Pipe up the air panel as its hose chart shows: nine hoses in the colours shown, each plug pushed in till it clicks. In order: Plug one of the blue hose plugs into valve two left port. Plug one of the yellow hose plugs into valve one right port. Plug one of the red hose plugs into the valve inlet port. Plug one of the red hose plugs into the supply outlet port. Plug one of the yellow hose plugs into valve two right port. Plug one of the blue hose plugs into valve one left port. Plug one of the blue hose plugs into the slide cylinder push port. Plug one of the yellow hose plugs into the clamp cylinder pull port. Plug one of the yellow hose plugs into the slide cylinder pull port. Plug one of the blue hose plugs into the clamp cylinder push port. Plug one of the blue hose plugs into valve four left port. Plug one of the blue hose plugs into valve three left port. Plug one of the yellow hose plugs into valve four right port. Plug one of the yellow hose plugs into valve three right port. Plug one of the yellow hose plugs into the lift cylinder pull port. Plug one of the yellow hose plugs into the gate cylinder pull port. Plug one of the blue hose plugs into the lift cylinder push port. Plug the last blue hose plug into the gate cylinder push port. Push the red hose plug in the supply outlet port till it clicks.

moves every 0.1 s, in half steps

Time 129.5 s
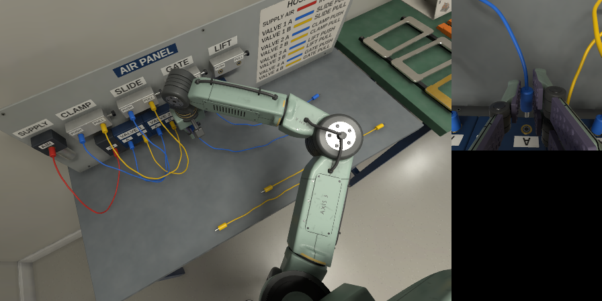C563 R459664352492599515412500452013e549616312

R477520534
R484516530
R490508520
hold
R499502503
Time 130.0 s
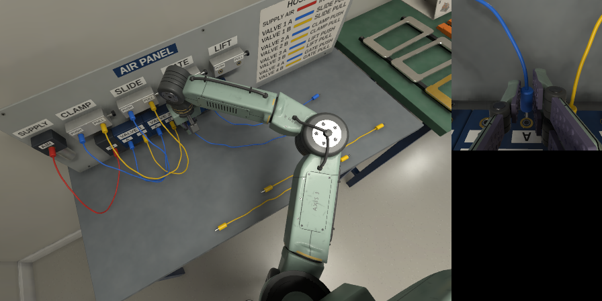C563 R456667357492599515412500453013e544618314

hold
hold
hold
R497500505
R495500510
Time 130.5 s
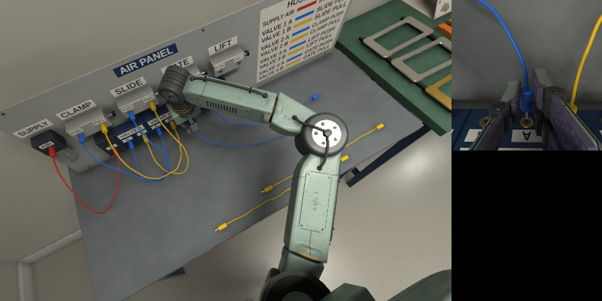C563 R456667358492598515412500453013e544618314

R493502511
R493500511
R495500510501500502500
R495500512
R492500515
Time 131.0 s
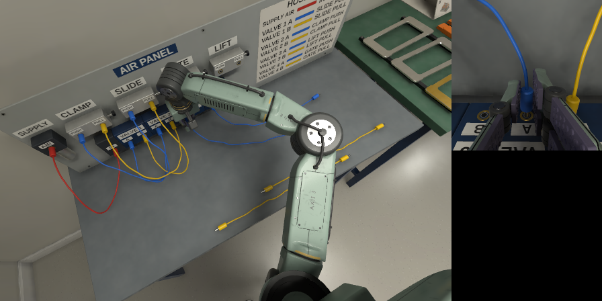C563 R454667361491598515412500453013e542619315

R490500516
R489500518e482498504
R490500520e485494500
R491500518e488498502
Re496500501
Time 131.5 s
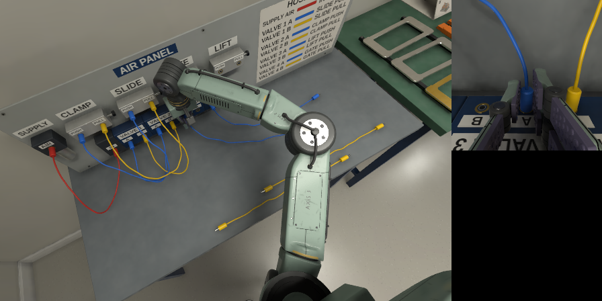C563 R453667363492599514412500452013e538619316

R499500503
R501500497
R501500496
hold
hold
R501500497500500500515
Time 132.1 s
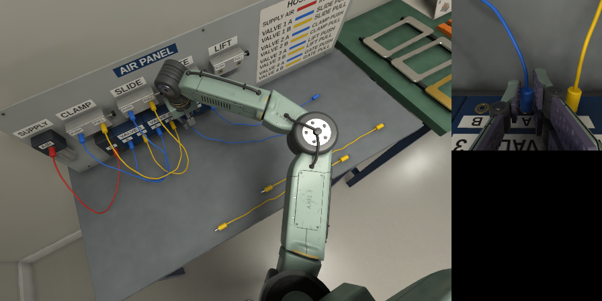C563 R453667363491598516412500453013e539619316

hold
hold
hold
hold
hold
